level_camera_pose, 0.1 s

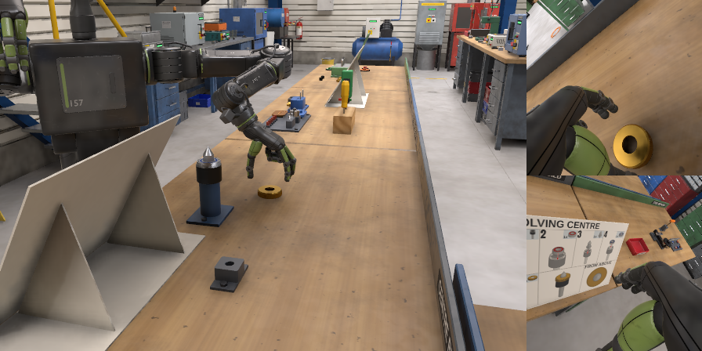R -444 92 899, 0 100 0, 41 0 -91, 96, tips 15 -12 123, 21 106 124, 4 106 125, -13 107 122, -28 104 102. L 13 410 1171, 0 100 -1, -99 0 16, 81, tips 15 1 124, 24 -95 126, 6 -95 125, -10 -40 66, -21 -39 59. Base. Camera 466, 0 33 94, 100 1 0
R389523475500600500541500409096t500500500i500500500m500500500r500500500l500500500 L503603543500600499401500516081t500500500i500500500m500500500r500500500l500500500 B500500500

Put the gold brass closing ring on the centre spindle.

L503604543500600499401500514081l500499499
